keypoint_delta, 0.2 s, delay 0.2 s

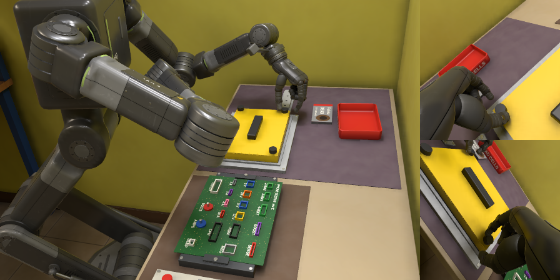R -45 588 941, 5 99 -11, 100 -4 8, 15, tips 16 28 124, 20 72 126, 7 44 74, -10 40 66, -21 39 60. L 176 594 1105, -10 98 -18, -83 2 56, 19, tips 28 -21 126, 15 -66 125, 7 -44 74, -10 -40 66, -21 -39 60. Base. Camera 636, -5 53 85, 100 10 0

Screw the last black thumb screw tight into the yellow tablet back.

R503504481503500493494501491t499500500i495494499m500499499r500500500l500500500 L508498506507500499496500506t487493498i500501500m500500499r500500500l500500500 B500499498
